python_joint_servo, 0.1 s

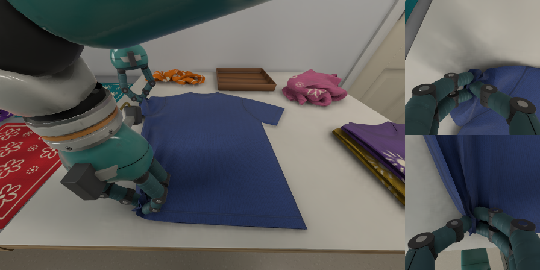R joints 87 11 -89 95 -102 80 13, 295 96 816, 0 -5 -100, 0 -100 5, 0, tips 0 -7 143, 12 9 145, -12 9 145. L joints 80 30 -69 42 -99 81 -33, 610 191 834, 0 2 -100, 50 -87 -1, 0, tips 0 5 142, 12 -7 145, -12 -6 144. Torso joints 486. Base. Head 0 42. Camera 192 0 1049, 74 0 -67, 0 -100 0
right.servo_j([1.525, 0.186, -1.545, 1.654, -1.781, 1.388, 0.228])
right.gripper.move(0.000)
right.move_thumb(0.000, -0.007, 0.143)
right.move_index(0.012, 0.009, 0.145)
right.move_middle(-0.012, 0.009, 0.145)
left.servo_j([1.388, 0.523, -1.207, 0.733, -1.735, 1.406, -0.571])
left.gripper.move(0.000)
left.move_thumb(0.000, 0.005, 0.142)
left.move_index(0.012, -0.007, 0.145)
left.move_middle(-0.012, -0.006, 0.144)
torso.move(0.486)
base.move(0.000, 0.000, 0.000)
head.move(-0.002, 0.733)

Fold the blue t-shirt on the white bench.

right.servo_j([1.525, 0.178, -1.546, 1.644, -1.782, 1.387, 0.226])
right.gripper.move(0.015)
right.move_thumb(0.000, -0.018, 0.146)
right.move_index(0.012, 0.017, 0.147)
right.move_middle(-0.012, 0.017, 0.147)
left.servo_j([1.390, 0.524, -1.207, 0.733, -1.735, 1.406, -0.571])
left.move_thumb(0.000, -0.014, 0.130)
left.move_index(0.012, 0.011, 0.136)
left.move_middle(-0.012, 0.009, 0.137)
head.move(-0.004, 0.734)
